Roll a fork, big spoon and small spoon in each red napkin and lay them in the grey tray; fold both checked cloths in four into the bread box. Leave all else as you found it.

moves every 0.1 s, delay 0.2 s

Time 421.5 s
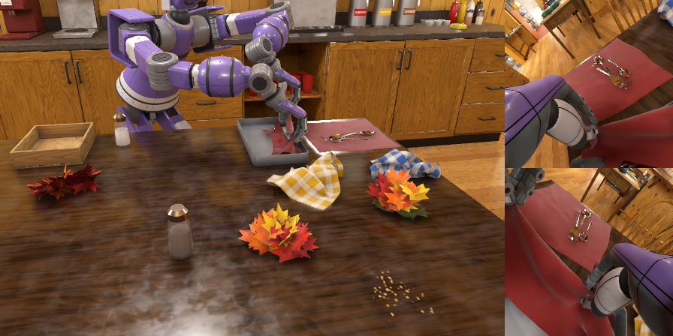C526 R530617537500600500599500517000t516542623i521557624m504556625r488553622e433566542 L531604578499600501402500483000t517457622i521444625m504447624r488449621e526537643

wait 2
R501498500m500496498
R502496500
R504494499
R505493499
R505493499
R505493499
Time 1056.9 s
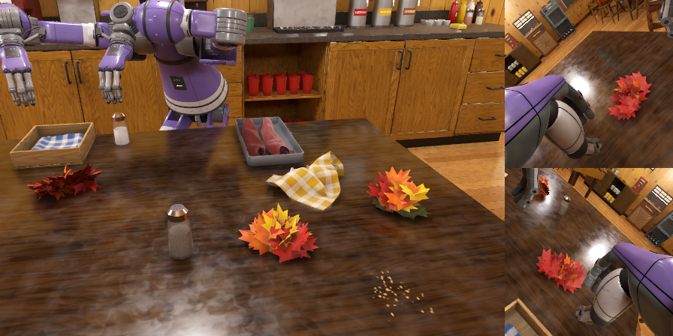C526 R349576508503600495544494410031t515524624i521570625m504570625r488570621e309544593 L404576512499600494511506599031t515476624i521430625m504430625r487430621e486534534

B524510586
L501500500 B524510587
B524510584
B524510583
B524509581
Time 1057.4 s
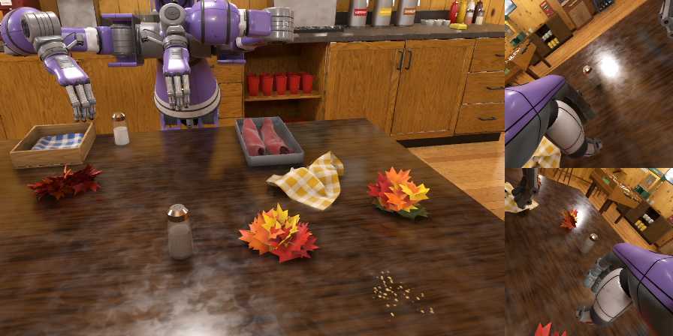C526 R402576474505600496571494430031t515524624i521570625m504570625r488570621e333543545 L453576496501600494477506597031t515476624i521430625m504430625r487430621e520534543

B523509580
B522509577
B521508572
B519507567
B518507563
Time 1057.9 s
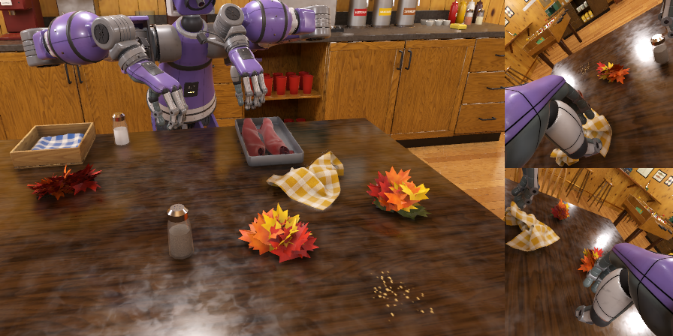C526 R456576460505600498589494454031t515524624i521570625m504570625r488570621e369543508 L498576497503600495449506586031t515476624i521430625m504430625r487430621e548534562

B516506557
B515505549
B513505543
B510504536
B508503529
